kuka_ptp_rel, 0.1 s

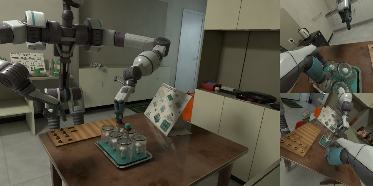R joints 83 62 -86 108 106 -55 -56, 569 -212 194, 0 -1 -100, -1 100 -1, 0, tips 44 96 117, 40 136 150, 7 50 80. L joints 97 58 -108 119 53 -35 34, 594 139 179, 2 -4 -100, -72 69 -4, 9, tips 22 -38 153, 23 -79 155, 9 -55 79. Torso joints 535. Base. Camera 1494 -330 572, -81 53 -24, 53 85 7

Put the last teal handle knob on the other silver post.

R: PTP_REL {A1 -0.02, A2 -0.09, A3 0.00, A4 -0.16, A5 0.06, A6 -0.04, A7 -0.08}
L: PTP_REL {A1 0.01, A2 -0.08, A3 -0.04, A4 -0.15, A5 0.13, A6 0.06, A7 -0.09}
L: GRIP(0.0)
